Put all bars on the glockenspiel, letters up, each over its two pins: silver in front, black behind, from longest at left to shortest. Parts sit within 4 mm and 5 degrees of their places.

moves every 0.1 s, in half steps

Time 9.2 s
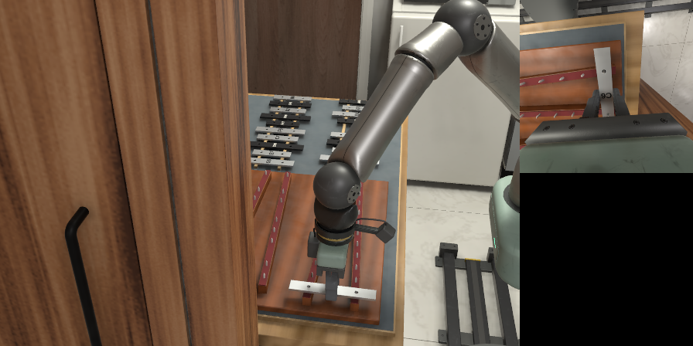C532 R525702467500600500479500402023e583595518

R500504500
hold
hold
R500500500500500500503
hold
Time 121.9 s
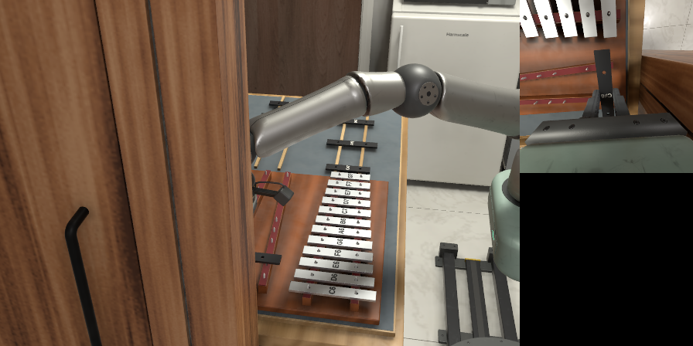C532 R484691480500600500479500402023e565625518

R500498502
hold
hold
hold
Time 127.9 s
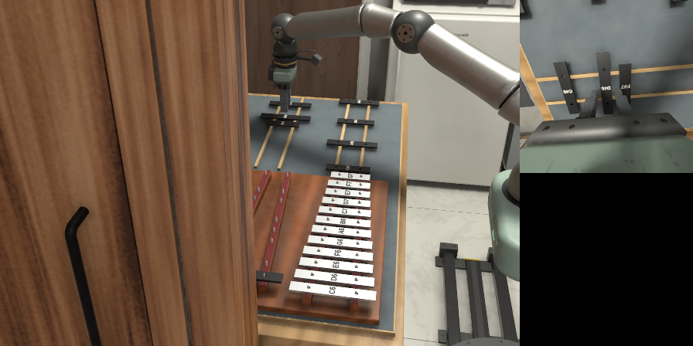C532 R511702656500600500479500402031e584629604

R500510500
hold
hold
hold
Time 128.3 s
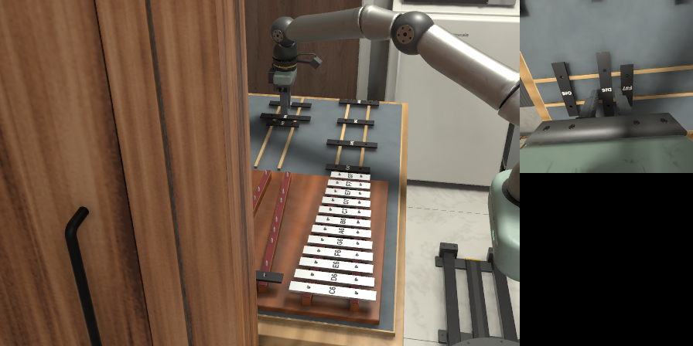C532 R511703656500600500479500402031e584629604

R498510500500498500500
R500520500
R500526500
R500522500
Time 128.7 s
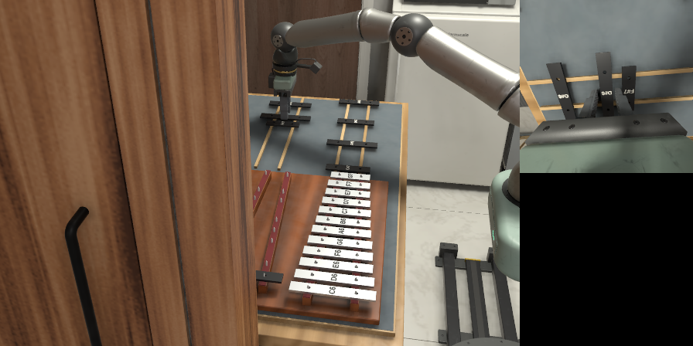C532 R511707656500600500480500402031e583631605

R500516500
R500510498
hold
hold
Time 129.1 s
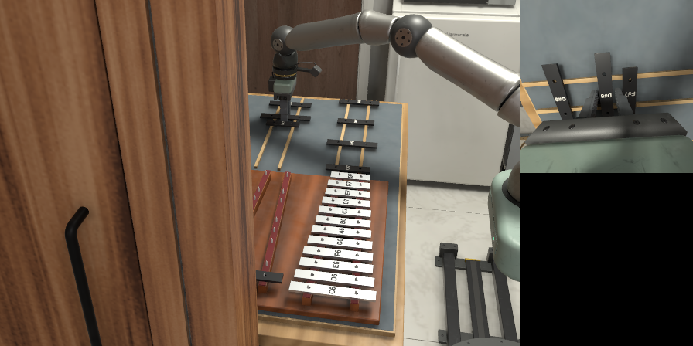C532 R511709656500600500480500402031e583631605

R500500500500500500497
hold
R500500500500500500497
hold
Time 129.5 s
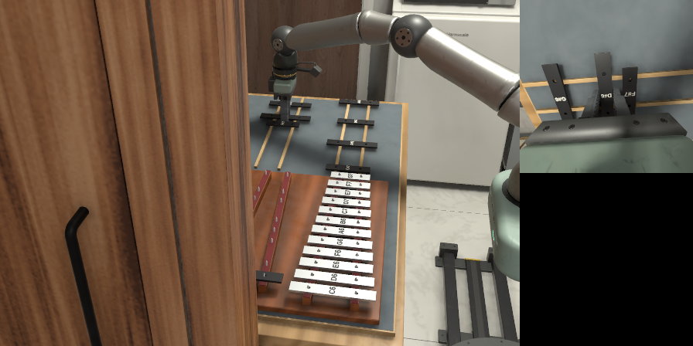C532 R511709656500600500480500402025e583631605

R500500500500500500497
hold
R500500500500500500497
hold
R500498500
R500490500
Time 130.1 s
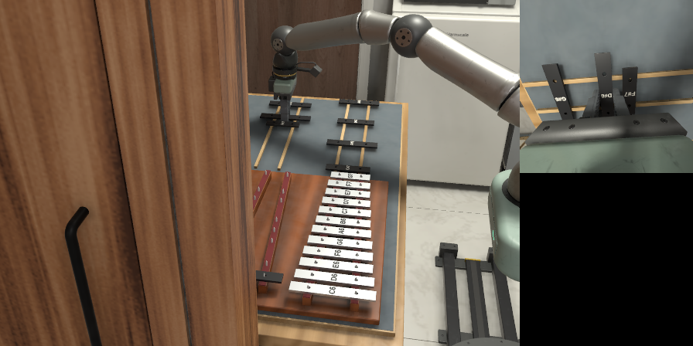C532 R511709656500600500480500402023e583631605

R500476500
R498452498
R498434491
R495428466
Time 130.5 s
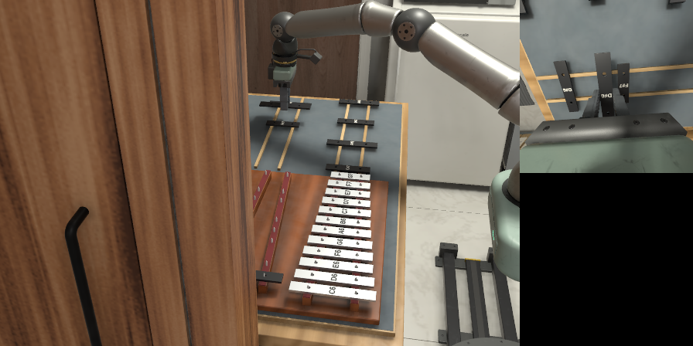C532 R510698654500600500480500402023e584627604

R489434436
R486460413
R485486400
R484498396e505452460
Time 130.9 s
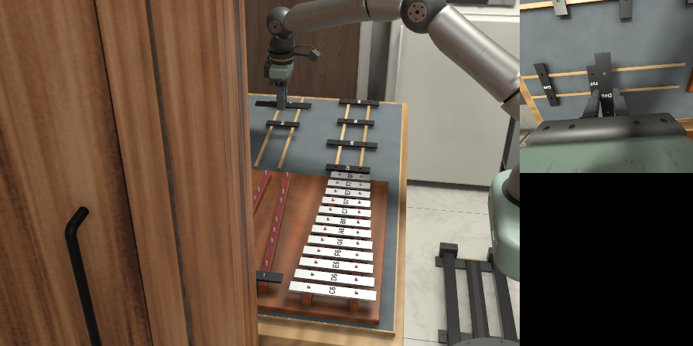C532 R507690634500600500480500402023e586613595

R484500394
R484500396
R482498394
R484500394
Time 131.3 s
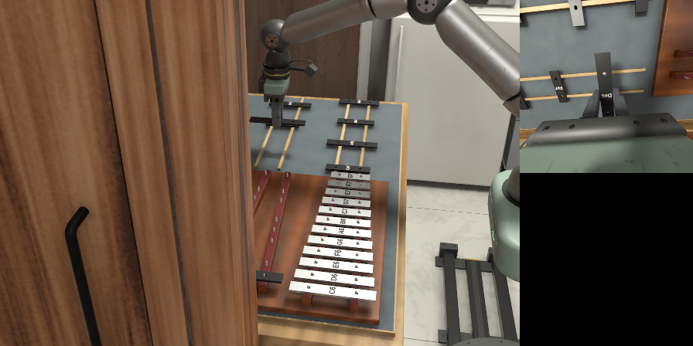C532 R504690613500600500480500402023e586604585

R484500396
R482500396
R484498396
R484498394
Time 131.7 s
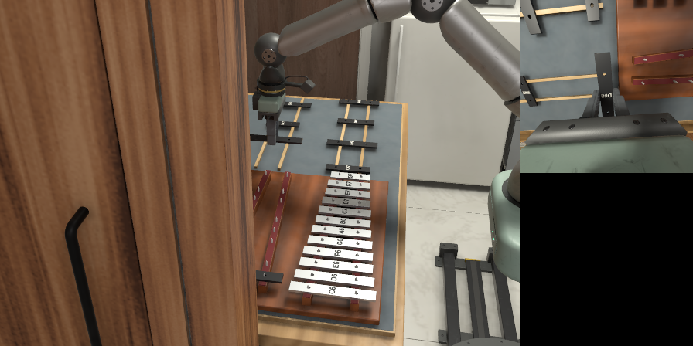C532 R500690587500600500480500402023e584600574

R484500394
R482500396
R484500396
R484500394e486502462
